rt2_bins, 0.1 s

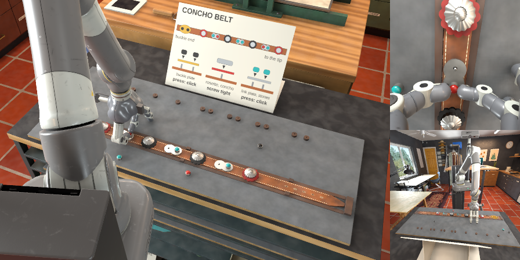R 500 40 28, 2 -1 -100, 96 -28 3, 8, tips 0 -18 157, 30 96 176, 0 13 159, -30 95 176. Base. Camera -344 -231 958, 69 5 -73, 7 -100 1

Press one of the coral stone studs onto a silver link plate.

0 128 129 131 128 128 128 255 128 125 129 128 128 128 128 131 130 128 128 128 128 128 128
